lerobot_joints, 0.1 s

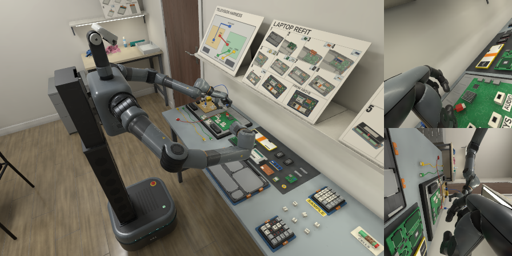R joints 21 72 -36 75 -28 57 28, 607 -338 117, 71 30 -64, -23 96 19, 8, tips 17 29 108, 25 64 109, 6 44 75, -13 41 66. L joints 59 33 -69 82 33 -33 52, 694 -60 88, 19 -27 -94, -83 47 -30, 14, tips 17 -25 108, 26 -68 109, 6 -44 75, -13 -40 67. Torso joints 630. Base. Camera -11 -1042 877, 33 71 -62, 89 -46 -6
{"right_j1.pos": 20.8, "right_j2.pos": 72.5, "right_j3.pos": -35.8, "right_j4.pos": 74.7, "right_j5.pos": -27.9, "right_j6.pos": 57.0, "right_j7.pos": 28.1, "right_grip.pos": 8, "right_thumb_x.pos": 16.7, "right_thumb_y.pos": 29.1, "right_thumb_z.pos": 107.6, "right_index_x.pos": 25.5, "right_index_y.pos": 63.5, "right_index_z.pos": 109.0, "right_middle_x.pos": 5.6, "right_middle_y.pos": 43.6, "right_middle_z.pos": 74.9, "right_ring_x.pos": -13.2, "right_ring_y.pos": 40.7, "right_ring_z.pos": 66.1, "left_j1.pos": 59.1, "left_j2.pos": 32.7, "left_j3.pos": -69.2, "left_j4.pos": 82.4, "left_j5.pos": 33.5, "left_j6.pos": -33.1, "left_j7.pos": 51.8, "left_grip.pos": 15, "left_thumb_x.pos": 17.4, "left_thumb_y.pos": -25.1, "left_thumb_z.pos": 107.6, "left_index_x.pos": 25.9, "left_index_y.pos": -67.8, "left_index_z.pos": 109.0, "left_middle_x.pos": 5.6, "left_middle_y.pos": -43.7, "left_middle_z.pos": 74.6, "left_ring_x.pos": -13.1, "left_ring_y.pos": -40.4, "left_ring_z.pos": 66.7, "t1.pos": 630.1, "forward.pos": 0.0, "left.pos": 0.0, "turn_left.pos": 0.0}

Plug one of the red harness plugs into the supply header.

{"right_j1.pos": 20.8, "right_j2.pos": 72.5, "right_j3.pos": -35.8, "right_j4.pos": 74.7, "right_j5.pos": -27.8, "right_j6.pos": 57.1, "right_j7.pos": 28.1, "right_grip.pos": 8, "right_thumb_x.pos": 16.0, "right_thumb_y.pos": 28.7, "right_thumb_z.pos": 107.6, "right_index_x.pos": 26.0, "right_index_y.pos": 64.1, "right_index_z.pos": 109.3, "right_middle_x.pos": 5.6, "right_middle_y.pos": 43.6, "right_middle_z.pos": 75.0, "right_ring_x.pos": -13.4, "right_ring_y.pos": 40.7, "right_ring_z.pos": 66.2, "left_j1.pos": 64.9, "left_j2.pos": 31.1, "left_j3.pos": -71.6, "left_j4.pos": 77.8, "left_j5.pos": 48.3, "left_j6.pos": -37.0, "left_j7.pos": 49.4, "left_grip.pos": 15, "left_thumb_x.pos": 17.6, "left_thumb_y.pos": -25.0, "left_thumb_z.pos": 107.8, "left_index_x.pos": 26.3, "left_index_y.pos": -67.8, "left_index_z.pos": 109.0, "left_middle_x.pos": 5.6, "left_middle_y.pos": -43.7, "left_middle_z.pos": 74.7, "left_ring_x.pos": -13.2, "left_ring_y.pos": -40.4, "left_ring_z.pos": 66.4, "t1.pos": 629.9, "forward.pos": 0.0, "left.pos": 0.0, "turn_left.pos": 0.0}
